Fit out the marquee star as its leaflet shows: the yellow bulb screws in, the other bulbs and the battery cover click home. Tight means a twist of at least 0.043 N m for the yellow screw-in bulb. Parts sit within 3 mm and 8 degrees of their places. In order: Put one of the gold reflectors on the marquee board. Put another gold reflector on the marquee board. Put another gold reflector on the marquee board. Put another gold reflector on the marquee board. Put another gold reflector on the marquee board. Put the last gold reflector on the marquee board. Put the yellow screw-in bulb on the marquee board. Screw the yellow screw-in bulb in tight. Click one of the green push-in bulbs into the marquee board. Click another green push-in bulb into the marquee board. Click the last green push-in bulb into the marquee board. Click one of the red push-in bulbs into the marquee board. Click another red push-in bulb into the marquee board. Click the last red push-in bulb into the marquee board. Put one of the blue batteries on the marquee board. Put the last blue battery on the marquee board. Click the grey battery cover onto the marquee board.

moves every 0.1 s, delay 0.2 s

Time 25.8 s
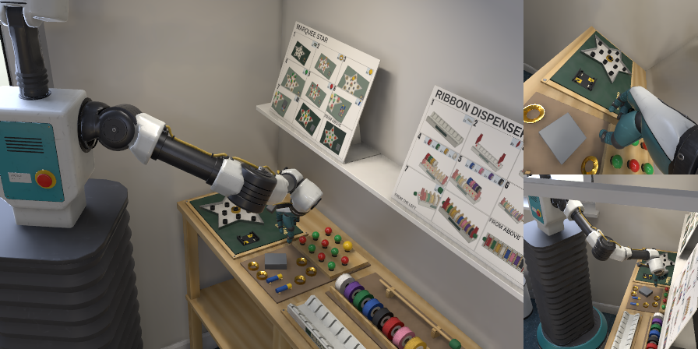C529 R523770641500600500462500592025t515519624i515575626m506543574r490540566l478539559e495679564

R510512484500499501500
R500512495
R497506499499499500500
hold
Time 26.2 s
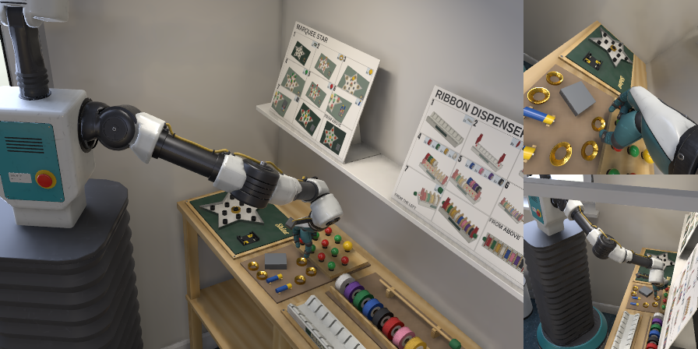C529 R533773628500600501460499592025t515519624i515575626m506543574r490540566l478539559e495679564

hold
hold
hold
R499497501
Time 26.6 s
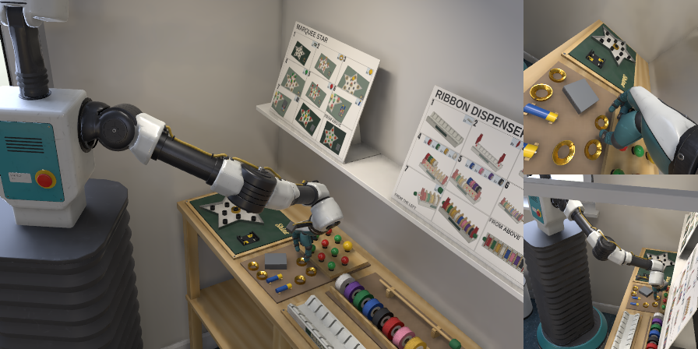C529 R533775628500600500459500591025t515519624i515575626m506543574r490540566l478539559e494681565

hold
R498497501
hold
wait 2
R499500500
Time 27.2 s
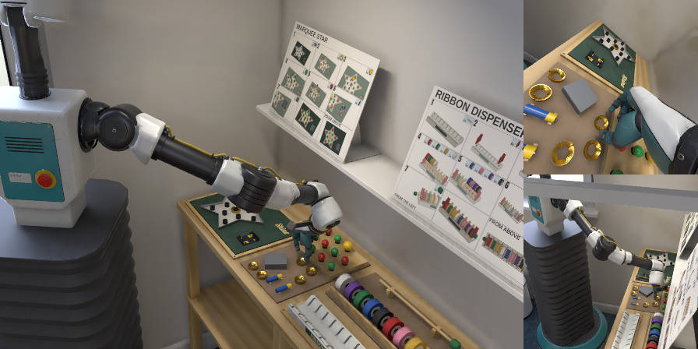C529 R533775628500600500459500591025t515519624i515575626m506543574r490540566l478539559e494681565

R500503501
R499507501
R498508501
R498509500
R498508500
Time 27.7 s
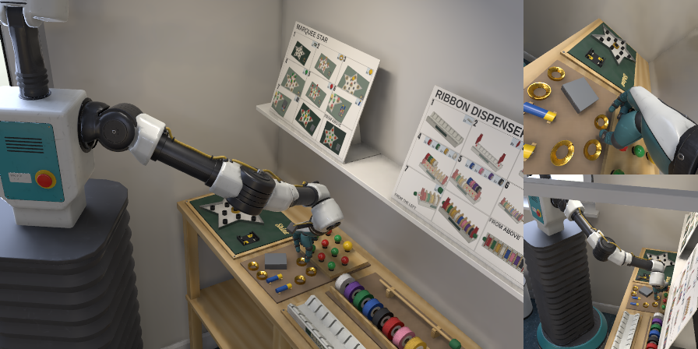C529 R533776628500600500459500591025t515519624i515575626m506543574r490540566l478539559e493684566

R498507500
R498505500
hold
hold
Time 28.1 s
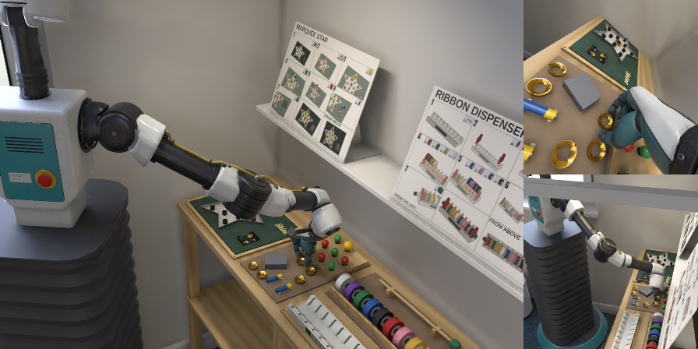C529 R533781628500600500459500591025t515519624i515575626m506543574r490540566l478539559e491688569

hold
Rt500505500i500495500
hold
Rt500505500i500495500
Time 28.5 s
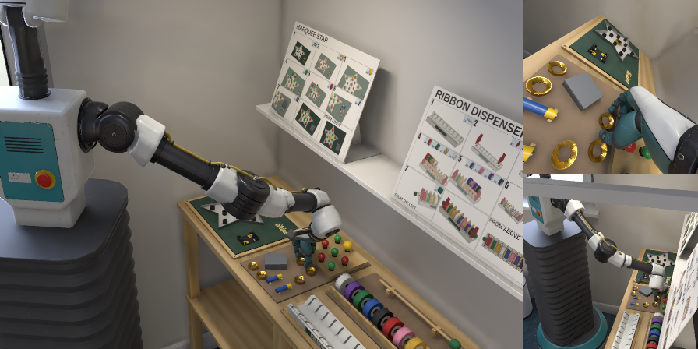C529 R533781628500600500459500591025t515519624i515574625m506543574r490540566l478539559e490689570

Rt500504500i500494500
Rt500504500i500493500
Rt500504500i500493499
Rt500501500i501495499
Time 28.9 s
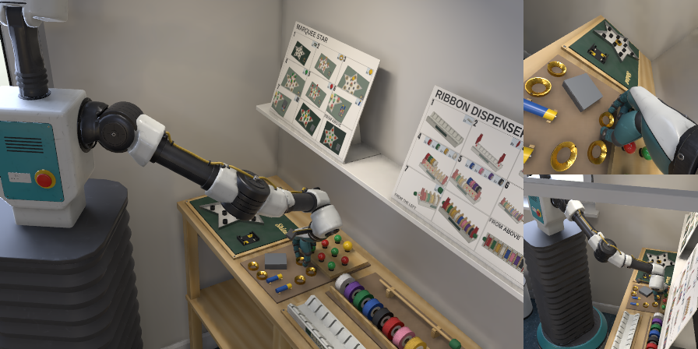C529 R533781629500600501459499591018t515525624i515572626m506543574r490540566l478539559e490689570

Rt500504499i501491498m500500499r500500499
Rt500508498i501488498m500500497r500500497l501500497
hold
Rm500500497r500500497
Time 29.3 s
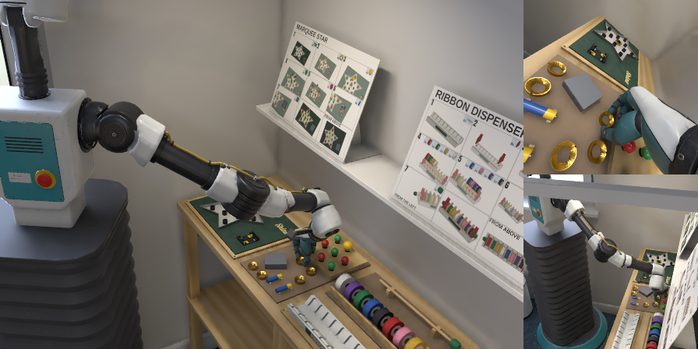C529 R533781629500600501459499591015t515527624i515570626m506543574r490540566l478539559e490689570

Rm500500497r500500497l501500498
Rt501508498m500500497l500500498
Rm500500497r500500497l500500498
R499497498m500500497r500500497l500500498
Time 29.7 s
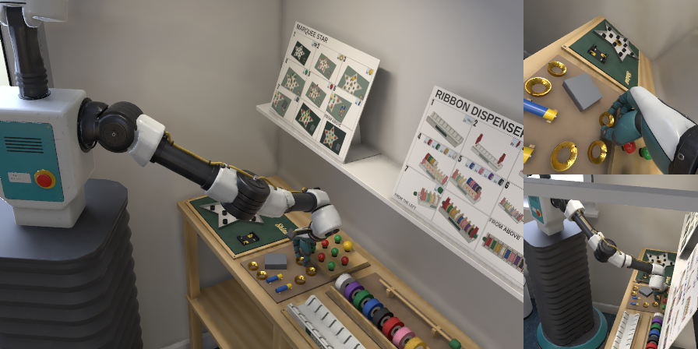C529 R533781629500600501459499591015t515527624i514570626m506544569r490540562l479539556e490689570

R499492498
R497483501500501499500t500508498m500500497r500501497l500501498
R493474505500503499500
R483475513500506500500
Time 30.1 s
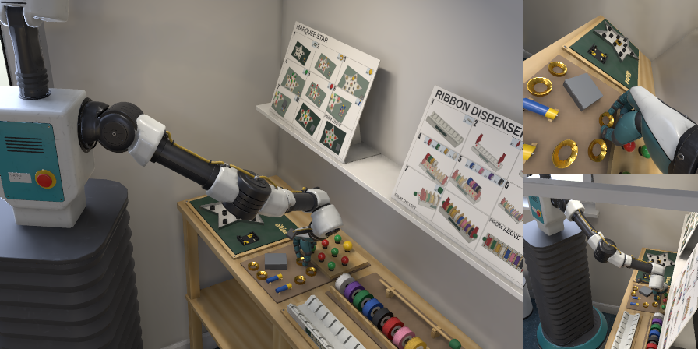C529 R533780628500600500459500591015t516527624i514569626m507544566r490540559l479540553e491688569

R469484524500511500500m500501498r499501499l500501499
R460493531500514500500
R461496530500514500500
R466497528501513500500r500502499l500501499
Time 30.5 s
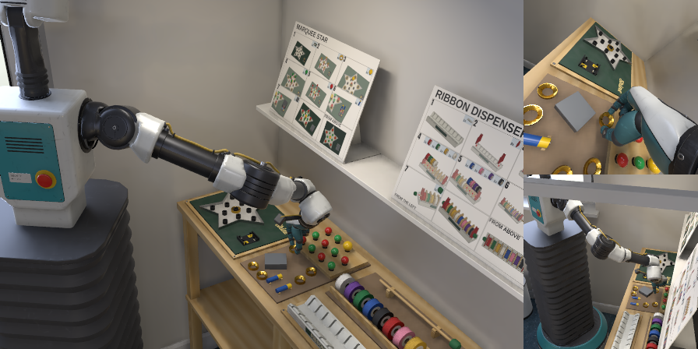C529 R525773635501600500469501595015t516527624i514569626m507544563r490541557l478541552e496677562

R468498526501512501500
R467499526501512501500
R466498528501513500500
R465498529500514499500
